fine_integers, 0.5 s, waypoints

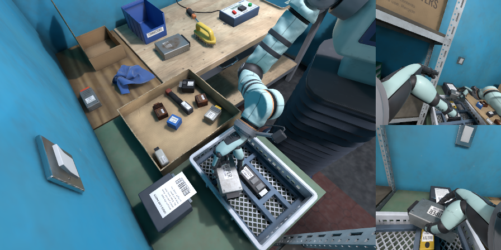R 569 -258 1026, 49 32 -81, 65 -76 9, 34, tips 12 7 104, 13 70 105, 5 38 52. L 489 73 1205, -17 -92 -37, -95 25 -18, 81, tips 13 10 103, 18 -89 104, 3 -89 105. Base. Camera 740 -234 1525, -42 -33 -84, -52 85 -7
56925,-25758,102636,-26763,-10341,-9174,3405,1238,724,10449,1306,6995,10526,522,3784,5249,48880,7338,120495,11777,-17332,10161,8060,1270,1026,10333,1784,-8898,10428,343,-8947,10526,0,0,0

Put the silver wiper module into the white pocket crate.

60053,-16511,100670,-22910,-15297,-8155,1876,1391,3038,10058,1481,4871,10159,522,3786,5241,48864,7359,120495,11782,-17326,10152,8060,1269,1025,10334,1784,-8896,10429,343,-8945,10527,-10,-4,-1
